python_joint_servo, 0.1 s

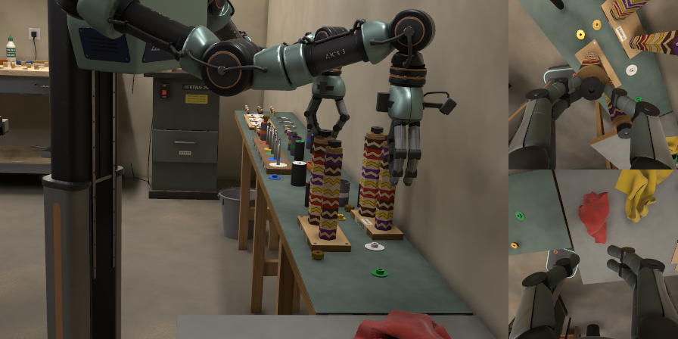R joints 62 -5 48 -2 -110 70, 675 -192 325, 0 0 -100, 40 -92 0, 40, tips 0 -29 145, 12 28 147, -12 28 147. L joints 0 54 125 59 -109 -160, 382 373 273, 1 0 -100, 99 -16 1, 31, tips 0 24 146, 12 -24 147, -12 -24 147. Torso joints 854. Base. Camera 867 -1318 594, -36 90 -24, 92 38 5
right.servo_j([1.081, -0.080, 0.844, -0.040, -1.923, 1.219])
right.gripper.move(0.040)
right.move_thumb(0.000, -0.029, 0.145)
right.move_index(0.012, 0.028, 0.147)
right.move_middle(-0.012, 0.028, 0.147)
left.servo_j([0.006, 0.944, 2.177, 1.032, -1.908, -2.788])
left.gripper.move(0.031)
left.move_thumb(0.000, 0.024, 0.146)
left.move_index(0.012, -0.024, 0.147)
left.move_middle(-0.012, -0.024, 0.147)
torso.move(0.854)
base.move(0.000, 0.000, 0.000)

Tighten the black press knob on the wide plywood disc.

right.servo_j([1.080, -0.080, 0.846, -0.040, -1.924, 1.219])
right.gripper.move(0.041)
right.move_thumb(0.000, -0.028, 0.146)
right.move_middle(-0.012, 0.029, 0.146)
left.servo_j([0.006, 0.952, 2.176, 1.038, -1.907, -2.328])
left.gripper.move(0.039)
left.move_thumb(0.000, 0.028, 0.146)
left.move_index(0.012, -0.028, 0.147)
left.move_middle(-0.012, -0.026, 0.147)
